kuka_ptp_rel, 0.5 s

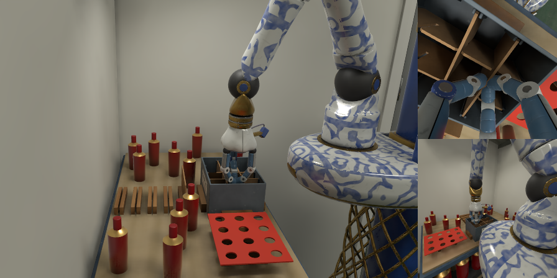R joints -33 28 -26 134 25 22 -104, 381 43 102, 0 -5 -100, -1 100 -5, 0, tips 0 -9 147, 5 4 145, -5 4 146. Torso joints 578. Base. Camera 583 880 485, -14 -94 -31, -99 14 4

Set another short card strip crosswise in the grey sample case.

PTP_REL {A1 -0.11, A2 -0.11, A3 -0.11, A4 -0.01, A5 -0.10, A6 0.12, A7 0.10}
SET_thumb({thumb_x 0.0, thumb_y -18.9, thumb_z 10.4})
SET_index({index_x 18.5, index_y 11.6, index_z 12.8})
SET_middle({middle_x -17.9, middle_y 11.8, middle_z 13.3})
